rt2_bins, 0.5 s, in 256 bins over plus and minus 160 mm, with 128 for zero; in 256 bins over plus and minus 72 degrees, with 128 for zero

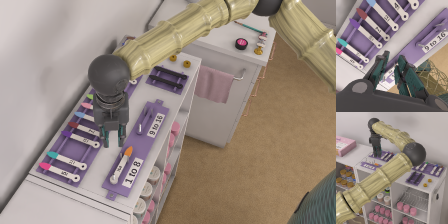R 668 174 84, 0 0 -100, -70 -72 0, 24. Camera 289 515 862, 33 -51 -79, -77 -63 9

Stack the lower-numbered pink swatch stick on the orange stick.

0 193 89 124 128 128 204 199
